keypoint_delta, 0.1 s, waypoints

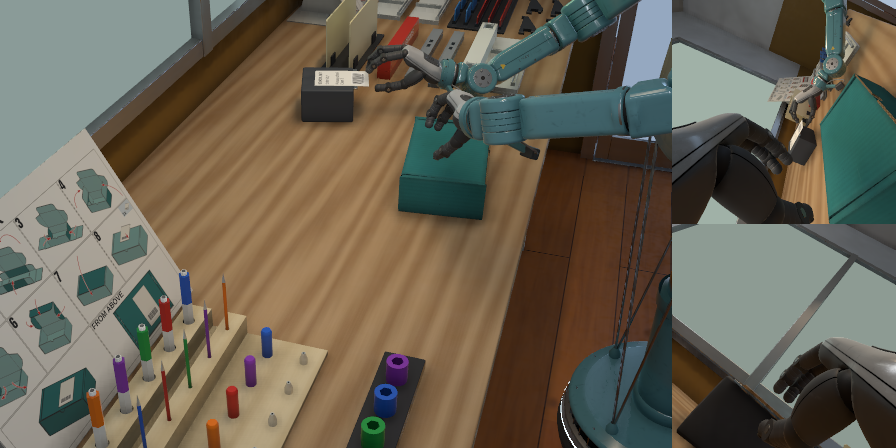R 92 801 1785, -91 42 1, -42 -91 0, 32, tips 15 23 125, 21 70 125, 4 70 125. L 179 721 1363, -43 82 38, 2 42 -91, 46, tips 15 -16 125, 22 -77 126, 4 -78 125. Base. Camera 879, 0 55 84, 100 -1 0

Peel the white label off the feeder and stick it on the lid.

R477503500497493500502500500t500501500i500500500m500500500 L501500501499498502498502494t500499500i500500500m500501500 B500500500
